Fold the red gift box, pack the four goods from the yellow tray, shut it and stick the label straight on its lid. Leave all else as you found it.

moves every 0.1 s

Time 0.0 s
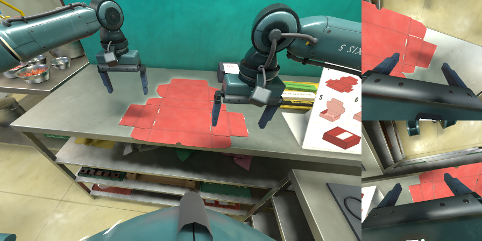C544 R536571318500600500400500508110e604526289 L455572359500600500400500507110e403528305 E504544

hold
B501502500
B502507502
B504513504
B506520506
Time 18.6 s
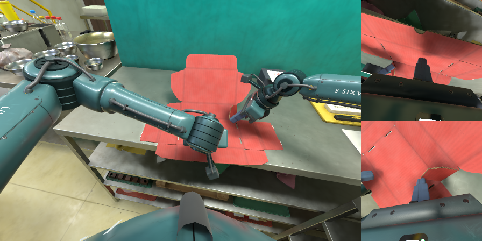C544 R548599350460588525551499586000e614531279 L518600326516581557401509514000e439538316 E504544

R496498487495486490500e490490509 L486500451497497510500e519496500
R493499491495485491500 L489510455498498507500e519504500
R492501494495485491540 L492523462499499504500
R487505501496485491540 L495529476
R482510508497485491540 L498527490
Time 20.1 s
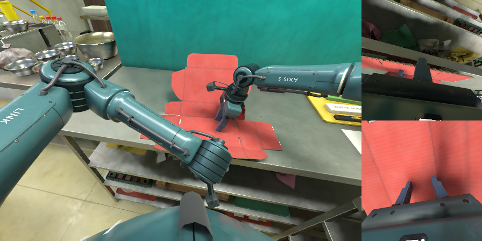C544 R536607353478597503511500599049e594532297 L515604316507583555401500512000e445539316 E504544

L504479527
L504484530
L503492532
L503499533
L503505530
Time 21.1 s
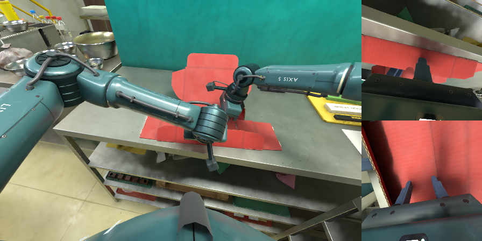C544 R536607353477597503511500599049e594532297 L517599332507583556401501512000e441536316 E504544

L488493470498500499500
L479498473495501497500
L470502479492502495500
L465503484491502493500e449503492
L463504488489502492500e442502487
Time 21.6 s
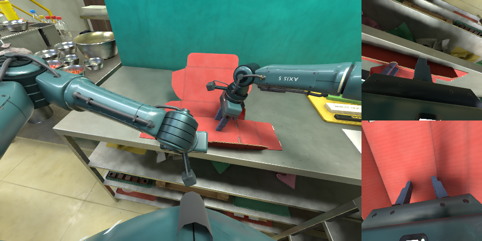C544 R536606353477597503511500599049e594531297 L503598320516588546402511514000e426536315 E504544

L463504491488503492500
L466504496487504491500
L469505500486504491500
L471504504486503492500
L472504505486503492500
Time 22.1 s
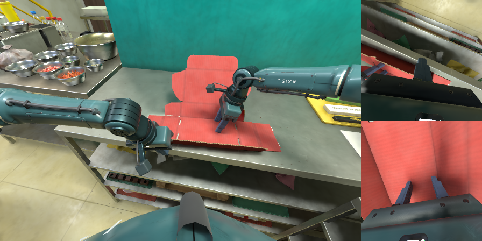C544 R536609353477597503511500599049e594532297 L485602319532592522406529515000e396541302 E504544

L481503503490502494500
hold
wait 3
L500500501
hold
L501500502
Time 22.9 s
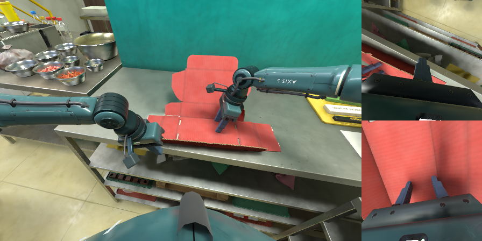C544 R536609353477597503511500599049e594532297 L482603319536592516407534514000e389542296 E504544

hold
hold
hold
L500502519495502501500
L501502538491503501500
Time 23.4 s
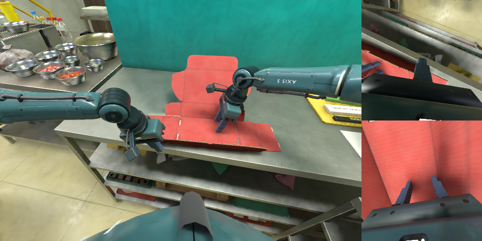C544 R536609353477597503511500599049e594532297 L482603325535593511407533514000e391542298 E504544

L507500545491503500500
L514498541494502500500
L525498533
L535499524e535498521
L537498510e534496518
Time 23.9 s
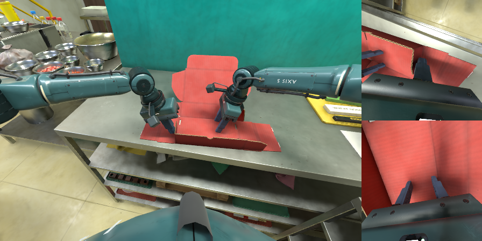C544 R536609353477597503511500599049e594532297 L494602341535594503407534514000e405542307 E504544

L534499499
L527502491
L521504487
L514504485
L509503487
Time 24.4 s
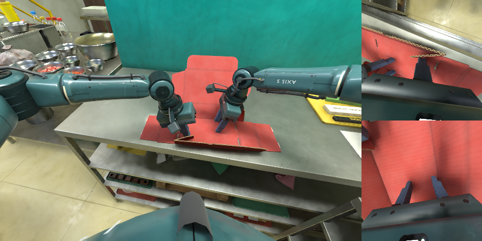C544 R536609353477597503511500599049e594533297 L505603336535594504407534514000e415542312 E504544

L505502492
L501500500
L492493519
L484485535
L479475537
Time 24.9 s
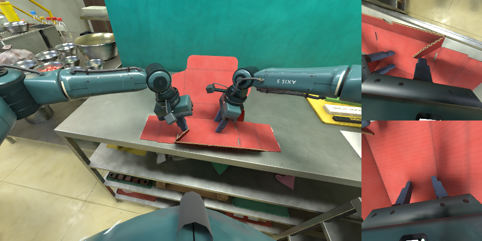C544 R536609353477597503511500599049e594533297 L502599343535594504407534514000e414542311 E504544

Re501505500 L477469532e492485497
L472472530502500497500
L469480531504500493500
L468492537506499488500
L471501541507499485500
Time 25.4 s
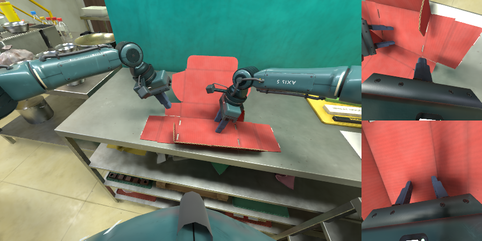C544 R536609353477597503511500599049e594533297 L487588361547588510412545516000e405540308 E504544

L475508544507499486500
L481512545507499489500
L492520546504499493500e518515508
L504526543
L518531533
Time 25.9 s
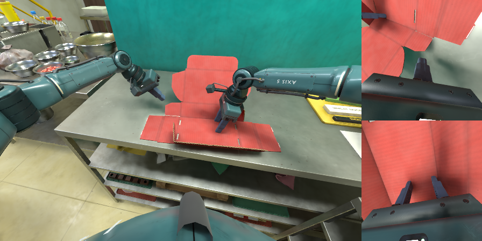C544 R536609353477597503511500599049e594533297 L482597384559579516419556518000e410549309 E504544

L526531516
L519521491
L508508468
L503497457e461493485
L509496454
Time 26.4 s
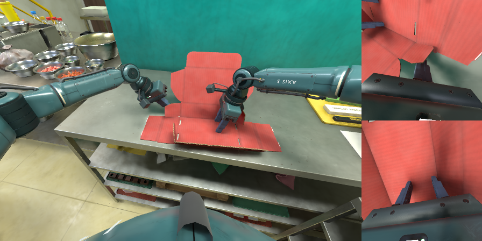C544 R536609353478597503511500599049e594533297 L488602373558579518419556518000e409552308 E504544

L521493460
L532494469
L537496481
L536499492
L531503501
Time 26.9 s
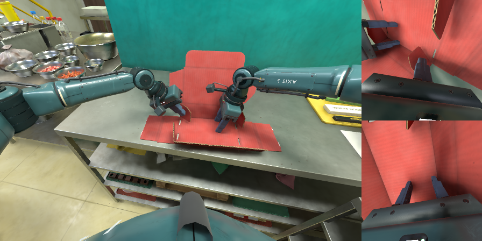C544 R536608353477597503511500599049e594533297 L504600362558580517419556518000e410549309 E504544

L524506508
L517507511
L513506511
L507505507
L501501500e499496500
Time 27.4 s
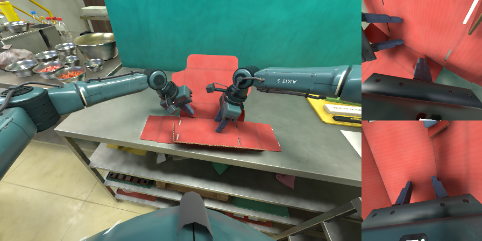C544 R536608353477597503511500599049e594533297 L510602366558579516419556518000e419551312 E504544

L488495483
L477487467
L471478465499497501500
L472469474497493502500
L475472486494488503500
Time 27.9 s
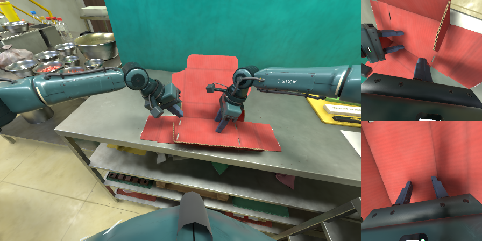C544 R536609353477597503511500599049e594533297 L498591352556581519417555511000e403544306 E504544

L477479495493484503500
Re501504500 L478488500492482504500e491483494
L479495502492482504500e494487496
L481501503492482504500e496490497
L481504503492483504500
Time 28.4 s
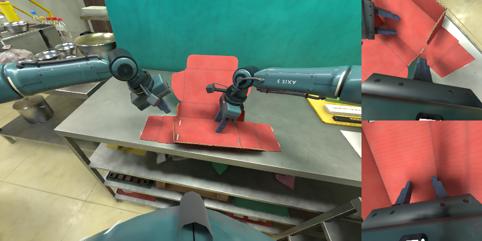C544 R536608353477597503511500599049e594533297 L487587352543587524416548476000e398537303 E504544

L483505503492483504500
L483506503492482505500
L483507503492482505500
L483507503492482504500
L482507503493483504500
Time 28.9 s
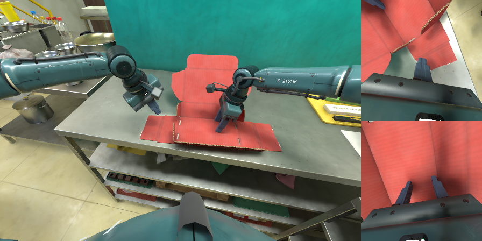C544 R536608353477597503511500599049e594533297 L478590353528593522425536444000e398535303 E504544

L482507503493483504500
L483507503492482504500
L484507503492482504500
L483507503493483504500
L482507503493483504500e502495501
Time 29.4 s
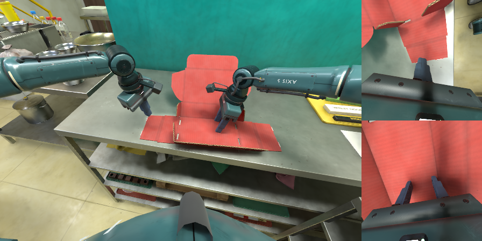C544 R536608353477597503511500599049e594533297 L468593354515598516446522419000e398534303 E504544

L482508503492482504500
L484508503492482504500
L485510503492482505500
L486513503492482505500
L490520502492483504500
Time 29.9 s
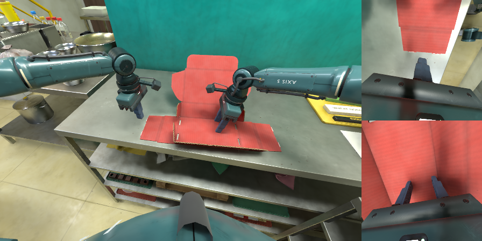C544 R536609353477597503511500599049e594533297 L460599356503600505475506403000e401534305 E504544

L494524501493484504500
L498517501496490503500
L500507501499496501500
hold
hold
hold
